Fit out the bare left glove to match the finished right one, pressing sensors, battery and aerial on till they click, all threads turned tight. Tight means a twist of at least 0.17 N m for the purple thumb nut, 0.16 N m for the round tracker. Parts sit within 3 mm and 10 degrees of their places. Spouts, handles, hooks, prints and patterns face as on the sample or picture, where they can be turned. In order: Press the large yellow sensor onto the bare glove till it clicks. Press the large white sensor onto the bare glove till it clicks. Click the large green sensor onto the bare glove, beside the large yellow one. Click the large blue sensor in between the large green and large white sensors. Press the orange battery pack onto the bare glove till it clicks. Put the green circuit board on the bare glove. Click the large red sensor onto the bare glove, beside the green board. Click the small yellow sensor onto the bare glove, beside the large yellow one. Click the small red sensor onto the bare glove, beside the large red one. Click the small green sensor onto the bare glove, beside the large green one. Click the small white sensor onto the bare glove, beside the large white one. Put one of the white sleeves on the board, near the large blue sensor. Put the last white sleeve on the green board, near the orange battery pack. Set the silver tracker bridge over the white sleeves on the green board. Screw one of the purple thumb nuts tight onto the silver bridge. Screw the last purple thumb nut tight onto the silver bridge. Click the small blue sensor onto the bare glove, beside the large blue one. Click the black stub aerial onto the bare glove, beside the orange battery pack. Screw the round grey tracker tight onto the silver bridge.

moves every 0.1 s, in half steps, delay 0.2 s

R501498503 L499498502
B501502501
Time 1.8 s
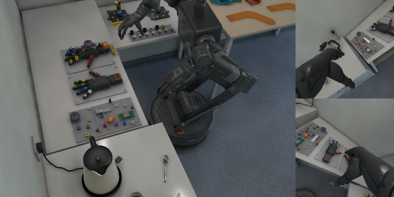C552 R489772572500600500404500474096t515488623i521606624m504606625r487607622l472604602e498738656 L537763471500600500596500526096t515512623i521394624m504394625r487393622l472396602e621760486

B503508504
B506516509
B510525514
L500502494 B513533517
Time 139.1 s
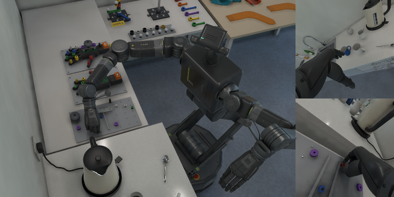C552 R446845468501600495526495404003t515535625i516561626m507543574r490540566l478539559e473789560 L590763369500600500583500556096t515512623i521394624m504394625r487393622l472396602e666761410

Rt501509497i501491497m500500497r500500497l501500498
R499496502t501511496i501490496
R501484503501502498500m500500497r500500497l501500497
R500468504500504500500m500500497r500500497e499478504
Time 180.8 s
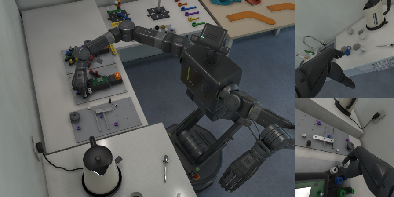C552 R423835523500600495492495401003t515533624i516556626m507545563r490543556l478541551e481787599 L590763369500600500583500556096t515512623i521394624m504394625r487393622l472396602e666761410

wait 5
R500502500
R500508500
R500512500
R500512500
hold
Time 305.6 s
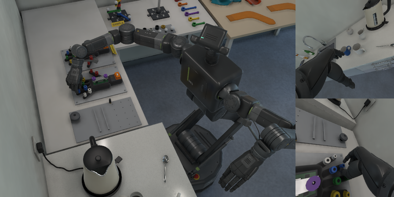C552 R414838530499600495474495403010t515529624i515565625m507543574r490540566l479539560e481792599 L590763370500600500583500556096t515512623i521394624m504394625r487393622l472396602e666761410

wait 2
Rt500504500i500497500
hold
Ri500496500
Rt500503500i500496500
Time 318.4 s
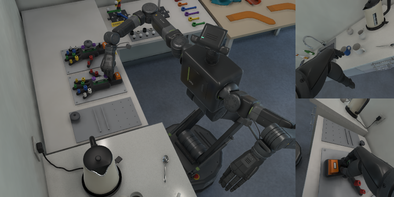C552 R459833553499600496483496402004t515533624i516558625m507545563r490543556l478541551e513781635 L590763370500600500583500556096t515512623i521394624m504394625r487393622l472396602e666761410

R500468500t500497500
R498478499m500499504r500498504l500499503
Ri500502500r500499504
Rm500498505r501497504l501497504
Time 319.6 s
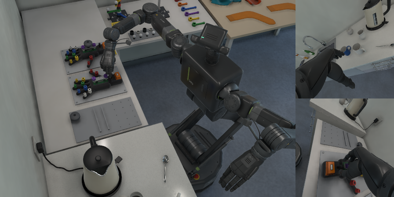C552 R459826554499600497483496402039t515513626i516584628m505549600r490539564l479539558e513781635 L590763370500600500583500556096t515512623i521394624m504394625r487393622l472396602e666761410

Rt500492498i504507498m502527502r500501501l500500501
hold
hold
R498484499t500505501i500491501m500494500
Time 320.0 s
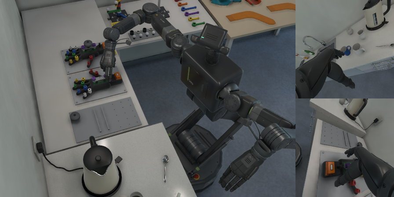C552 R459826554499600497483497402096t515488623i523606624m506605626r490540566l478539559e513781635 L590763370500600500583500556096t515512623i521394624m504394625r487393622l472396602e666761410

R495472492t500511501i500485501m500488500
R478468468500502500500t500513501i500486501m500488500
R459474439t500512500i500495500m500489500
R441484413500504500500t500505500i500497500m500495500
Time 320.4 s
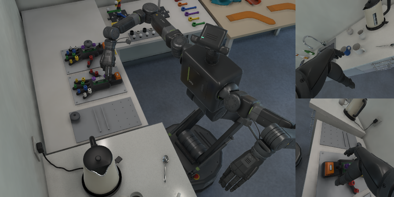C552 R458823553499600497483496402084t515496624i523593625m506597625r490540566l478539559e511782634 L590763370500600500583500556096t515512623i521394624m504394625r487393622l472396602e666761410

R434494402t500503500m500499500
R432498397502504501500t500513500i500492500m500495499r500500498l501501499e414512416
R432498397t500505500i500498500m500498500r501500500l501500500
R432498397t500498500i500501500r500500501
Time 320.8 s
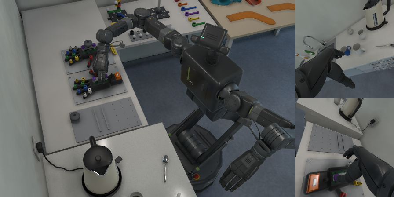C552 R447820536500600497481497402070t515505624i523589625m506590625r490540566l478539559e494785620 L590763370500600500583500556096t515512623i521394624m504394625r487393622l472396602e666761410

R433500400500502500500
R433500400500504500500
R433500400499504502500
R433506400499504502500e460496386
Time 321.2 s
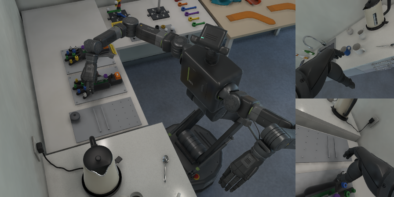C552 R434820516500600498479498402067t515506624i523588625m506588625r490540566l479539559e480786599 L590763370500600500583500556096t515512623i521394624m504394625r487393622l472396602e666761410

R434512402499504502500
R438526410
R447540424501502503500
R461552445501504503500
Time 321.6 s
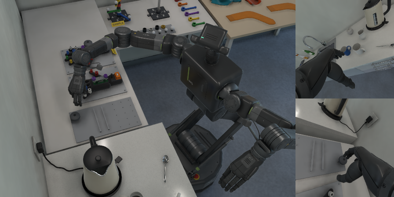C552 R422822496501600498477498403067t515506624i523588625m506588625r490540566l479539560e474786576 L590763369500600500583500556096t515512623i521394624m504394625r487393622l472396602e666761410

R475556469
R489548489
R496530500499502502500
R499514504
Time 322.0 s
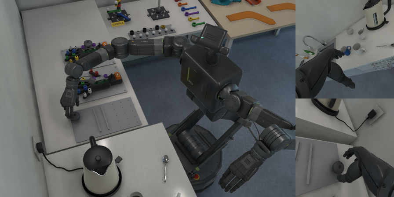C552 R415832486500600499475499403067t515506624i523588625m506588625r490540566l479539560e473790564 L590763369500600500583500556096t515512623i521394624m504394625r487393622l472396602e666761410

hold
hold
hold
R501498503
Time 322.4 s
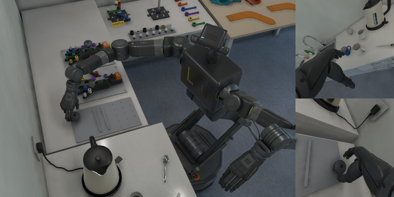C552 R414835486500600499474499403067t515506624i523588625m506588625r490540566l479539560e473791564 L590763369500600500583500556096t515512623i521394624m504394625r487393622l472396602e666761410

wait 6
R500496504
R502496507
hold
hold
hold
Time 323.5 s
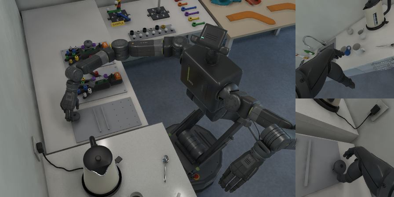C552 R414835486499600499474499403067t515506624i523588625m506588625r490540566l479539560e473791565 L590763369500600500583500556096t515512623i521394624m504394625r487393622l472396602e666761410

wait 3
R500510500
R502520501
R502526501
R501522503
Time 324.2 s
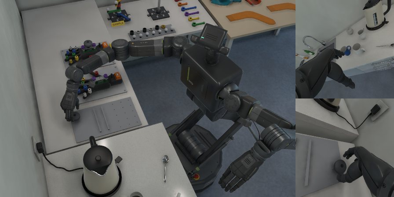C552 R415837486500600499474499403067t515506624i523588625m506588625r490540566l479539560e473792564 L590763369500600500583500556096t515512623i521394624m504394625r487393622l472396602e666761410

R499516502
R501510503
R501504503
hold
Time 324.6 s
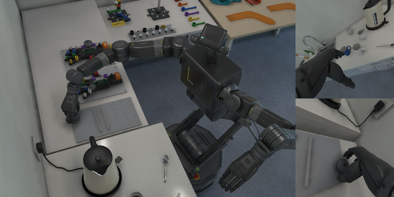C552 R415841486500600499474499403067t515506624i523588625m506588625r490540566l479539560e474794564 L590763369500600500583500556096t515512623i521394624m504394625r487393622l472396602e666761410

hold
Rt500503500i500497500m500497500
Rt500505500i500495500m500495500
Ri500495500m500495500
Rt500504500i500495500m500495500
Rt500504500i500495500m500495500
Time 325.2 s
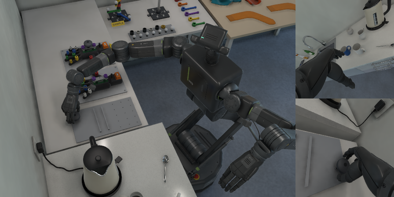C552 R415841486500600499474499403060t515509624i523584625m506584625r490540566l479539560e474794565 L590763369500600500583500556096t515512623i521394624m504394625r487393622l472396602e666761410

Rt500504500i500495500m500495500
Rt500504500i500495500m500495500
Rt500504500i500495500m500495500
Rt500501500i501500500m500499500
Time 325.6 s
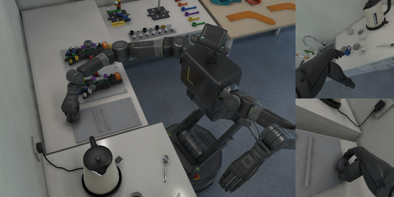C552 R415841486499600499474499403050t515513625i523578625m506578625r490540566l479539560e474794565 L590763369500600500583500556096t515512623i521394624m504394625r487393622l472396602e666761410

Rt500507499i500498499m500498499r500500499l500501499
Rt501514498i499495499m500495498r500500497l500500498
Rt501518497i499492499m500492498l501500497
Rr500500497l501500497
R501486503t501517498i499490499m500490498r500500497
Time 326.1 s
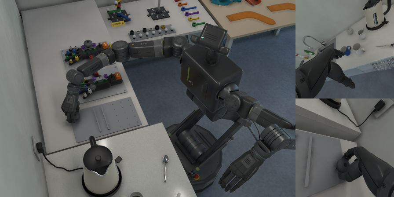C552 R415841486499600499474499403047t515515624i523577625m506577625r490540564l479539558e474794565 L590763369500600500583500556096t515512623i521394624m504394625r487393622l472396602e666761410

R501470503r500500497l500500498e497480503
R503446510r500500497l500500498
R507428520
R517416539t501519497r500501497l500501498
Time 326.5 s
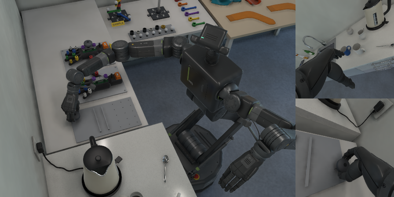C552 R415838486499600499475499403046t515515625i524576625m506576625r490540561l479539555e473791565 L590763369500600500583500556096t515512623i521394624m504394625r487393622l472396602e666761410

R527418559
R535434582
R542454593r500501499l500501499
R545470601e528490607
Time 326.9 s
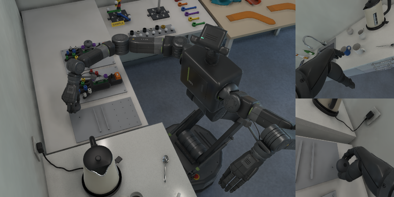C552 R418822494499600499474498403046t515515625i524575625m506576625r490541558l479540553e474786578 L590763369500600500583500556096t515512623i521394624m504394625r487393622l472396602e666761410

R546482603e536492608
R546490605r499501499l500501499e542494604
R546498603
R547498601
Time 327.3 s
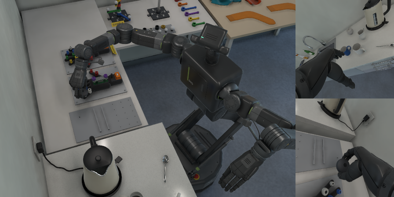C552 R427817514499600498474498403046t515515625i524576625m506576625r490541557l478541552e481784599 L590763369500600500583500556096t515512623i521394624m504394625r487393622l472396602e666761410

R545500601
R543500595
R538500587
R533504570
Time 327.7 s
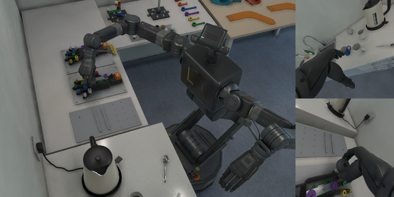C552 R436817534499600498474498403046t515515625i524576625m506576625r490542556l478542551e492784617 L590763370500600500583500556096t515512623i521394624m504394625r487393622l472396602e666761410

R524510554
R514516531
R505518515
R500512504
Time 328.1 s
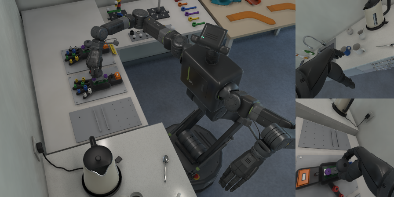C552 R442818547499600498474498403046t515515625i524576625m506576625r490542556l478542551e500783625 L590763370500600500583500556096t515512623i521394624m504394625r487393622l472396602e666761410

hold
hold
hold
hold
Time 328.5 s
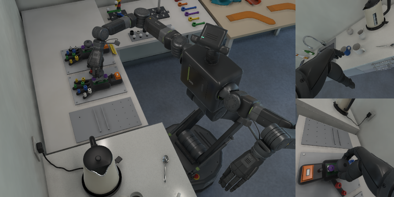C552 R443820548499600498474498403046t515515625i524576625m506576625r490542556l478542551e501783626 L590763370500600500583500556096t515512623i521394624m504394625r487393622l472396602e666761410

hold
R500500496
hold
hold
R498498499
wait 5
R500504500
R500508500
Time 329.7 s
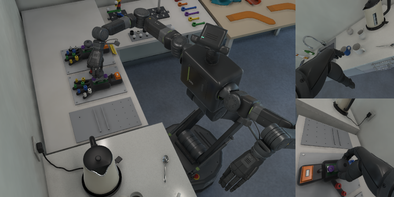C552 R443820547499600498474498403046t515515625i524576625m506576625r490542556l478542551e500784626 L590763370500600500583500556096t515512623i521394624m504394625r487393622l472396602e666761410

R500514500
R498514499
R500510500
hold
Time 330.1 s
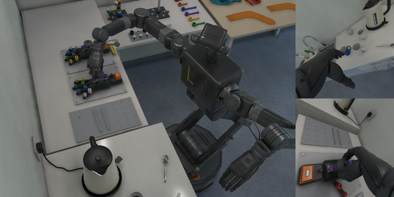C552 R443823547499600499474498403046t515515625i524576625m506576625r490542556l478542551e500784626 L590763370500600500583500556096t515512623i521394624m504394625r487393622l472396602e666761410

R498502499
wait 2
R498502499498536499500
R498502499499574497500
R498502499499594497500
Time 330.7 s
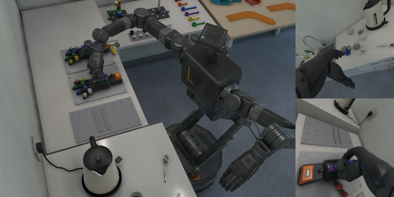C552 R443823547499600499473499404046t516515625i524575625m506576625r490542556l478542551e501784627 L590763370500600500583500556096t515512623i521394624m504394625r487393622l472396602e666761410

R498502499501598498500
R498500499500592500500
R498500499498562499500
R498500499497528501500
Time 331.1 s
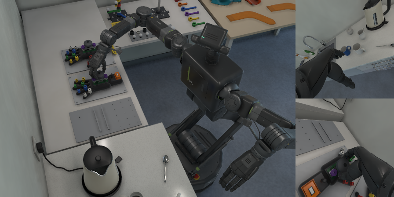C552 R443823547500600499423499436046t515515625i524575625m506576625r490542556l478542551e503783628 L590763370500600500583500556096t515512623i521394624m504394625r487393622l472396602e666761410

R498500499500506500500
hold
hold
hold
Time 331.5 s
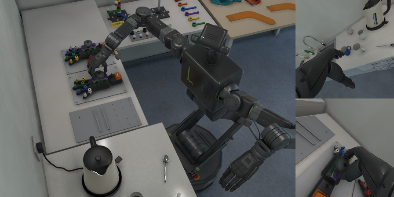C552 R443823547499600498412499453046t515515625i524575625m506576625r490542556l478542551e503783628 L590763370500600500583500556096t515512623i521394624m504394625r487393622l472396602e666761410

R489500483503484499500t501509499i499496499m500496499
R480502467503470499500t499500500i500499500m500499500
R485500456502460501500t500501500i500502500m500502500
R494500455500458500500t501505500i501505501m500504501
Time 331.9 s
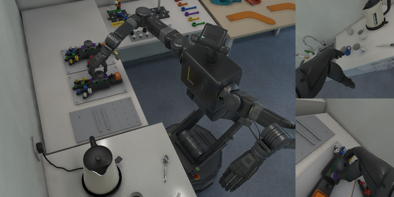C552 R442823546500600500415500448048t514511624i523573625m506574625r490542556l478542551e501784626 L590763370500600500583500556096t515512623i521394624m504394625r487393622l472396602e666761409

R499502457500456500500t501509500i500504500m500504500
R495500462499456502500t498509500i500504500m500504500e482498485
R492500469499456502500t496505500i500509500m500509500r500500503l501498502
R488500476499456502500t494504500r500499504l500499502
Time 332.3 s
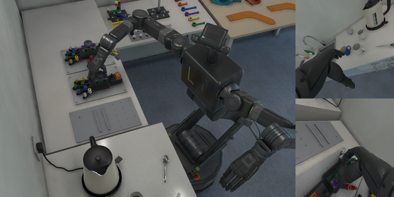C552 R442823538501600500432501426060t519503624i524578625m506578625r490542556l478542551e496785622 L590763370500600500583500556096t515512623i521394624m504394625r487393622l472396602e666761410

R485502484500456500500t492503500r501497504l501498505
R479502492499456502500r500499505l500500504
R476502502499456502500t488502500r500500504l500499502
R477504509500454500500t486498500r500501503l500500502
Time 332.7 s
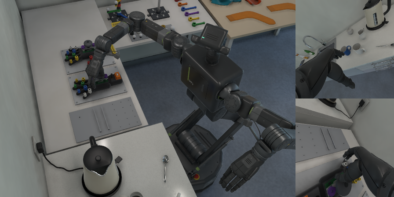C552 R441823532501600500456501410062t523509624i524586626m506586625r490540561l478540555e492785617 L590763369500600500583500556096t515512623i521394624m504394625r487393622l472396602e666761410

R483504517500456500500t487493499r500500502
R490504522500456500500t491488499r500500502l501500502
R496504526500456500500t496487499
R505502527498456499500t501487500l500500501
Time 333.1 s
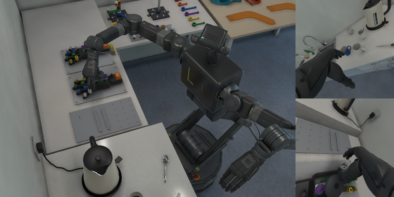C552 R437823533500600500483500401056t509516624i524586626m506586625r490540565l478540558e489786613 L590763369500600500583500556096t515512623i521394624m504394625r487393622l472396602e666761410

R510500530498460499500t504490500l500500501
R515498529500466500500t507494500
R522498527500480500500t508497500
R527500525t508499501
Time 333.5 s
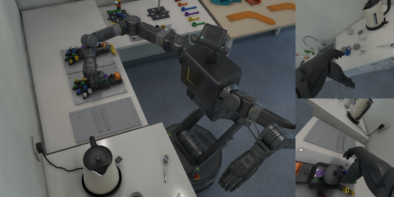C552 R438824538500600500512500401069t507503624i524586626m506586625r490540566l478539559e488787612 L590763370500600500583500556096t515512623i521394624m504394625r487393622l472396602e666761410

R532500518t508502501
R537500510t509504501
R539500498t508507501
R537500486t507509501
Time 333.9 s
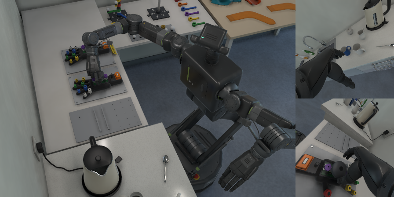C552 R443824543500600500518500402073t512498624i524586626m506586625r490540566l478539559e492787617 L590763370500600500583500556096t515512623i521394624m504394625r487393622l472396602e666761410

R529498475t503510501
R520498469t501511500
R507498464t498511500
R497500463t496510500
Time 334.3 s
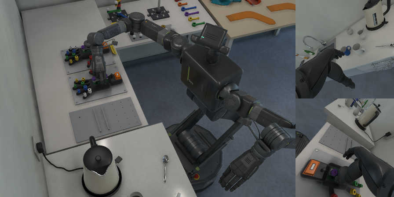C552 R450824541500600500518500402070t521501624i524586626m506586625r490540566l478539559e493786619 L590763370500600500583500556096t515512623i521394624m504394625r487393622l472396602e666761410

R484500464t493508500
R473500470t491504500e475498469
R463500480t489501500
R459500491t488496500
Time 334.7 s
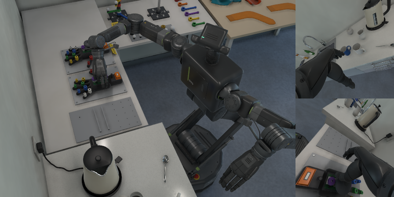C552 R450824534500600500518500402058t524513624i524586626m506586625r490540566l478539559e490787614 L590763370500600500583500556096t515512623i521394624m504394625r487393622l472396602e666761410

R456502503t488492500
R460502515t491488500
R467502524t495486500
R478502530t500485500
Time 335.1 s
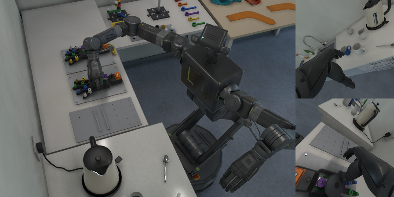C552 R442823532500600500518500402054t511518624i524586626m506586625r490540566l478539559e487787610 L590763369500600500583500556096t515512623i521394624m504394625r487393622l472396602e666761410

R491502535t503488499
R502500535t505491499
R513498533t507494500
R524498526t509497501
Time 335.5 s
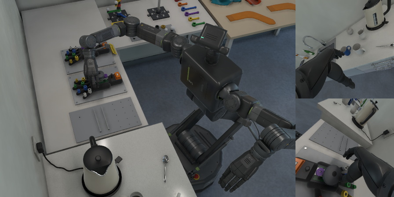C552 R439824538500600500518500402067t507504623i524586626m506586625r490540566l478539559e488787612 L590763370500600500583500556096t515512623i521394624m504394625r487393622l472396602e666761410

R532498518t509500501
R537500510t509504501
R537500497t508506501
R535500486t506508501
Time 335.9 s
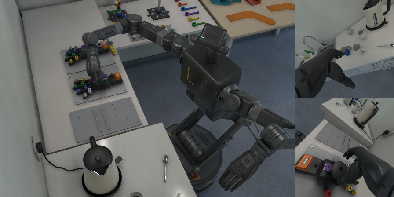C552 R443824543500600500518500402074t512498624i524586626m506586625r490540566l478539559e492786617 L590763370500600500583500556096t515512623i521394624m504394625r487393622l472396602e666761410

R529498475t503510500
R520498469t500511500
R507498464t498511500
R495498464t495509500
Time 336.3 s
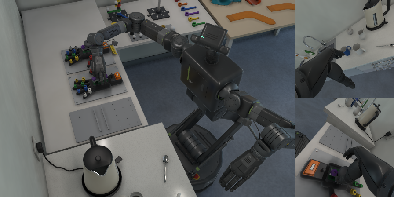C552 R450824541500600500518500402070t521501624i524586626m506586625r490540566l478539559e493786619 L590763370500600500583500556096t515512623i521394624m504394625r487393622l472396602e666761410

R483500466t493508500
R473500470t491505500
R463500480t489501500
R457502490t487496500
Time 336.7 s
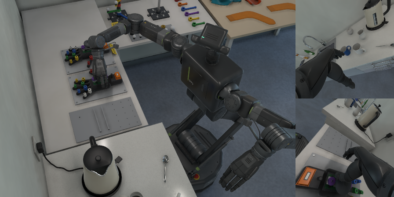C552 R450824535501600500517500402059t524513624i524586626m506586625r490540566l478539559e490787614 L590763370500600500583500556096t515512623i521394624m504394625r487393622l472396602e666761410

R456502503t489492500
R460502515t491488500
R467502526t495486500e494492493
R477502532t500485500
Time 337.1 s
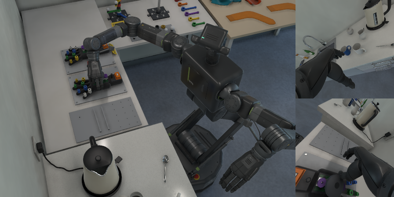C552 R443824532500600500518500402054t511518624i524586626m506586625r490540566l478539559e487788610 L590763369500600500583500556096t515512623i521394624m504394625r487393622l472396602e666761410

R489500534t504487500
R500500539t506490500
R517500551t508493500
R528500562t509497501
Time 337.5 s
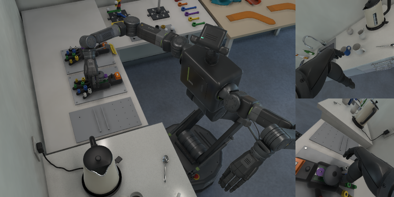C552 R439824538500600500518500402068t507504624i524586626m506586625r490540566l478539559e488787612 L590763370500600500583500556096t515512623i521394624m504394625r487393622l472396602e666761410

R523498547t507501501
R509498521t502506501
Rt500507500
Rt499506500
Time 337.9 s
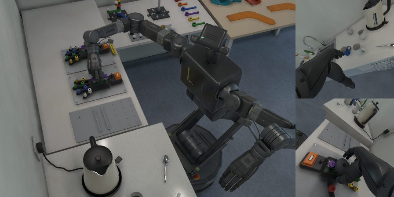C552 R443824548500600500518500402071t516500624i524586626m506586625r490540566l478539559e493786619 L590763370500600500583500556096t515512623i521394624m504394625r487393622l472396602e666761410

hold
hold
R500498500500502500500t500502500i500498500m500497500
R500498500500504500500t500504500i500496500m500495500
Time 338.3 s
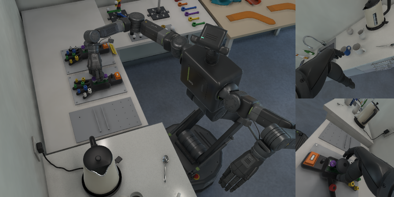C552 R443824547500600500518500402065t515507625i524586626m506586625r490540566l478539559e493786619 L590763370500600500583500556096t515512623i521394624m504394625r487393622l472396602e666761410

R500498500500506500500t500504500i500496500m500495500
R500500500500506500500t500504500i500496500m500495500
R500500500500506500500t500504500i500495500m500495500
R500500500500506500500t500504500i500495500m500495500
